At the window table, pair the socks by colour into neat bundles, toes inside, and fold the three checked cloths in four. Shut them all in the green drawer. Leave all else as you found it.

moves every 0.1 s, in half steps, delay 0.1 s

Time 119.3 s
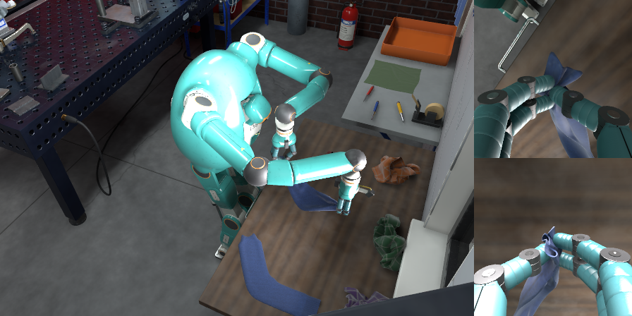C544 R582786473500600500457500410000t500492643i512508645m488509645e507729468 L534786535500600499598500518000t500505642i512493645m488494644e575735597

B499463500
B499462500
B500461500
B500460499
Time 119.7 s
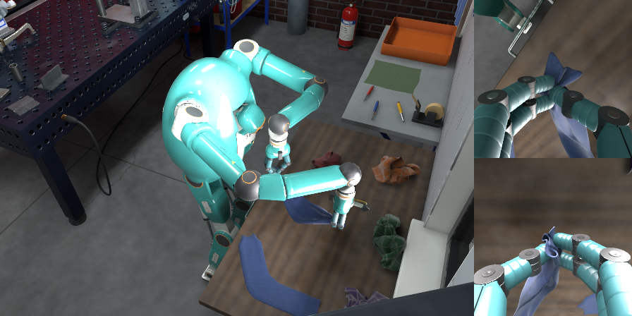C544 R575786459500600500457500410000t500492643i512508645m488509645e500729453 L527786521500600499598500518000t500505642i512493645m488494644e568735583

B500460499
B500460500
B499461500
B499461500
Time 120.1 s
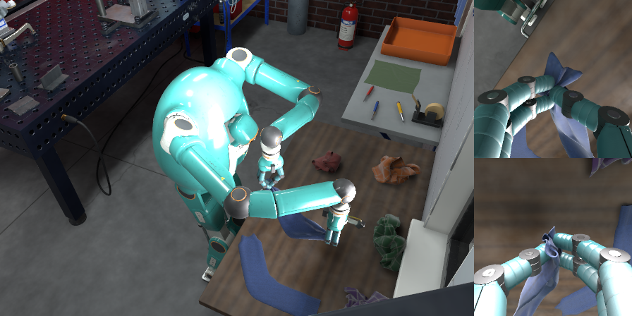C544 R567786443500600500457500410000t500492643i512508645m488509645e493729437 L520786505500600500598500517000t500505642i512493645m488494644e561735566

B500462500
B500463500
B500464500
B500465500
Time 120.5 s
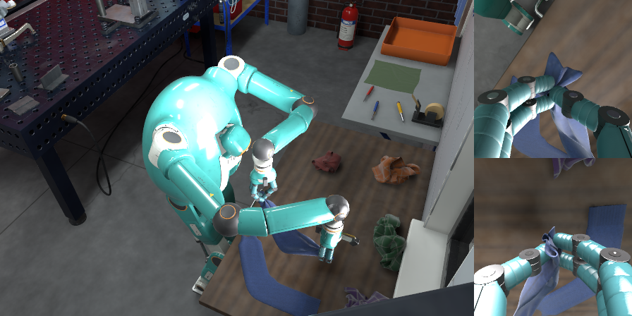C544 R560786427500600500457500410000t500492643i512508645m488509645e486729422 L513786489500600500598500517000t500505642i512493645m488494644e554735551

B500467499
B499468499
B499470500
B500472500
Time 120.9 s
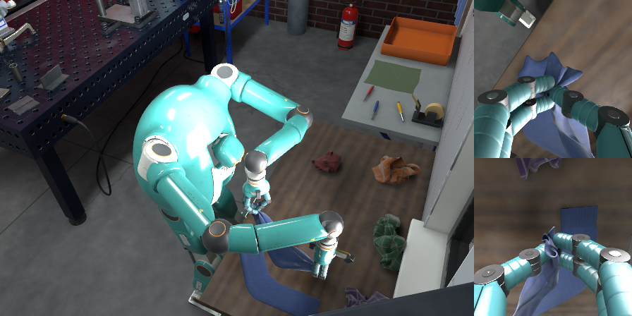C544 R554786414500600500457500410000t500492643i512508645m488509645e479729409 L506786476500600500599500517000t500505642i512493645m488494644e548735538

B500474500
B500477500
B500479500
B500481500
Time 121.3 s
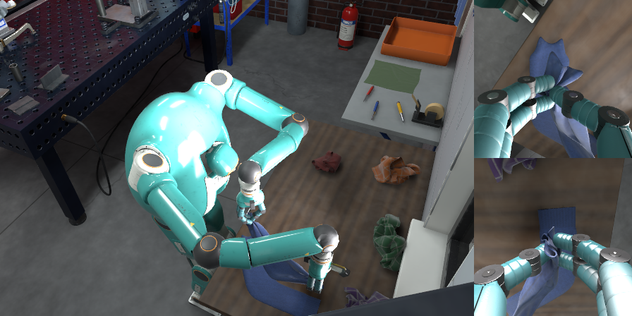C544 R549786404500600500457500410000t500492643i512508645m488509645e474729398 L501786466500600500598500517000t500505642i512493645m488494644e543735527

B500484500
B500487500
L501500502 B500489500
B500492500
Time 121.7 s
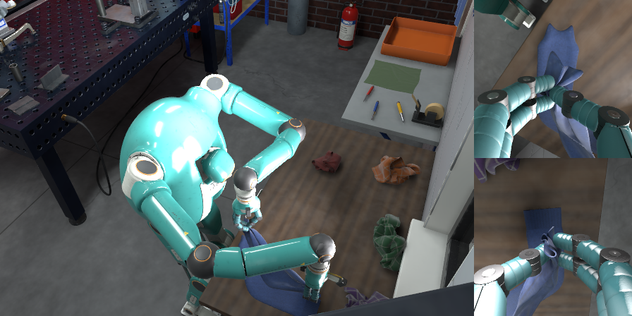C544 R546786397500600500457500410000t500492643i512508645m488509645e471729392 L498786459500600500599500517000t500505642i512493645m488494644e540735521

B500495500
hold
hold
hold
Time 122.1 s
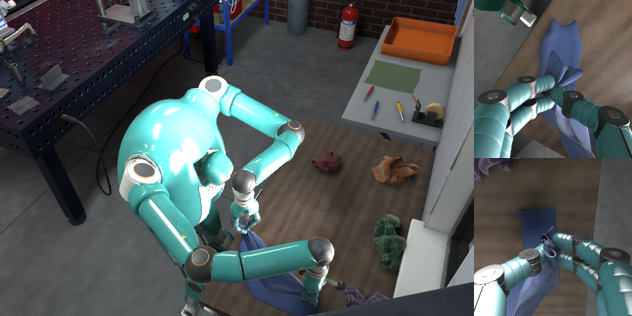C544 R545786395500600500457500410000t500492643i512508645m488509645e470729390 L497786457500600500599500517000t500505642i512493645m488494644e539735519

hold
hold
hold
hold
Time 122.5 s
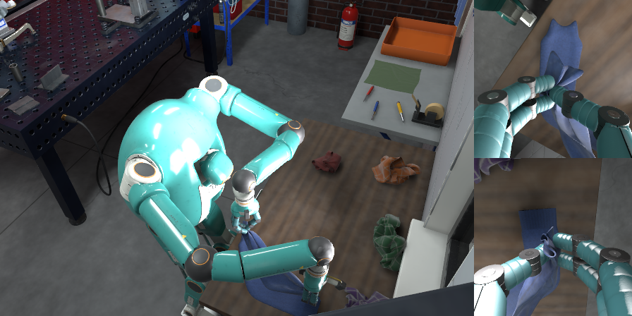C544 R545786395500600500457500410000t500492643i512508645m488509645e470729390 L497786457500600499599500517000t500505642i512493645m488494644e539735519

R490504498 L491504500
R479510497 L479510499
R466516494 L465516497
R459518493 L458518496
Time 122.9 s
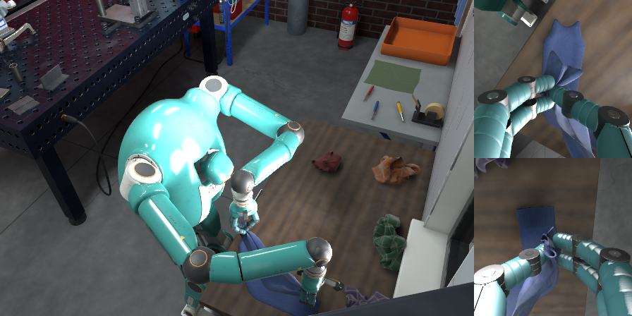C544 R543787395500600500457500410000t500492643i512508645m488509645e468729388 L495787457500600499599500517000t500505642i512493645m488494644e538736518

R456520492 L456520497
R459522493500498500500 L459522498
R478524500 L475524503
R496528506 L495526507
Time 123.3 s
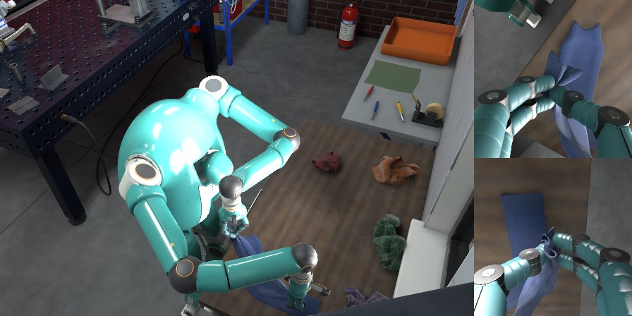C544 R533791393500600500458500409000t500492643i512508645m488509645e459732383 L486792456500600500599500517000t500505642i512493645m488494644e534739513

R511532513 L511530513
R518532514 L518532514
R520532515 L520534513
R520532513 L520532513
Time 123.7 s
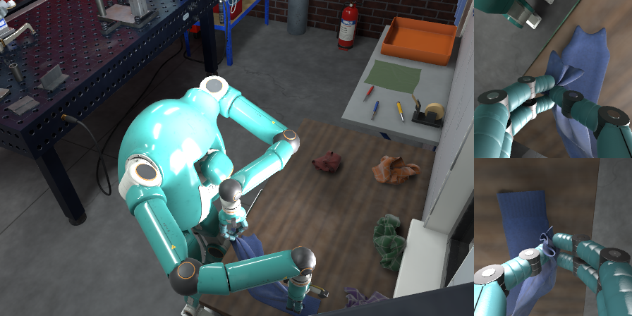C544 R535798395500600500458500409000t500492643i512508645m488509645e461735384 L487798458500600499599500517000t500505642i512493645m488494644e535742516

R518532514 L520530515
R518530514 L520530515
R520528513 L520528513
R520528513 L518528514
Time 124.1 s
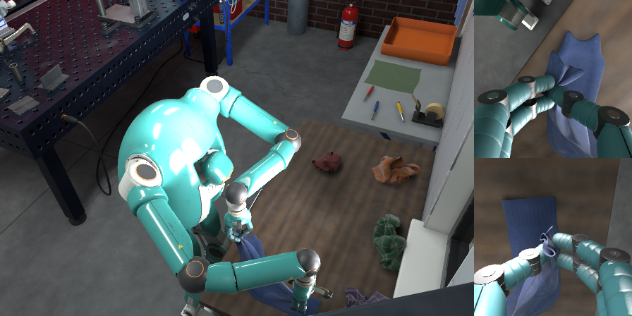C544 R539805398500600500458500409000t500492643i512508645m488509645e465739388 L491805461500600499599500517000t500505642i512493645m488494644e537746521

R518528514 L518528514
R518528514 L517526512
R517524512 L516524510
R513522509 L514524511
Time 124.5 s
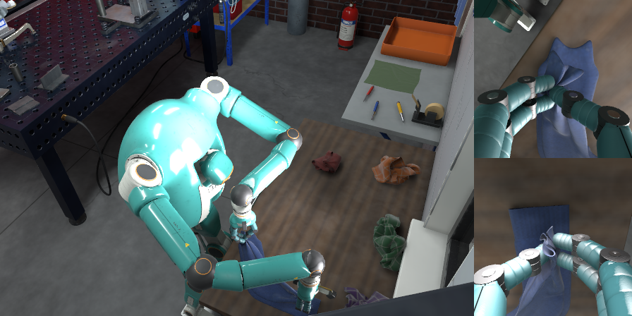C544 R543811401500600500458500409000t500492643i512508645m488509645e469742392 L495811464500600499599500517000t500505642i512493645m488494644e538748525

R511520510 L511520510
R511520508 L511518508
R512518507 L510518506
R510518506 L510518506
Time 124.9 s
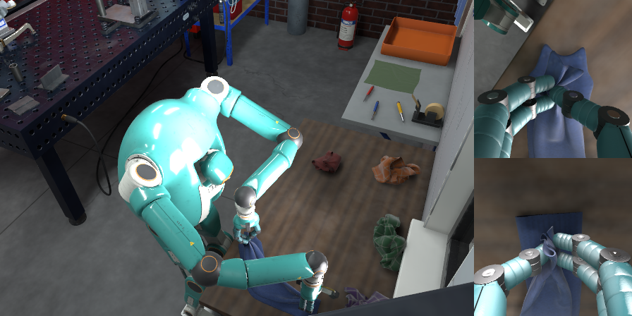C544 R545815403500600500458500409000t500492643i512508645m488509645e472745395 L498815466500600500599500517000t500505642i512493645m488494644e539750529

R508514507 L510514506
R506510504 L506510504
L503506501
hold
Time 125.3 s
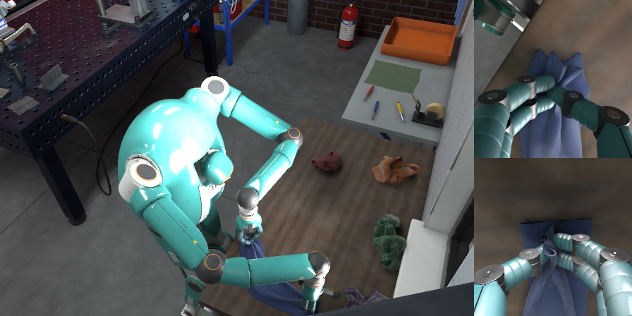C544 R547819404500600500458500409000t500492643i512508645m488509645e474746398 L500819468500600499599500517000t500505642i512493645m488494644e539752530

hold
R500500500
hold
R500502500
R500504500 L500504500
R500506500 L500506500
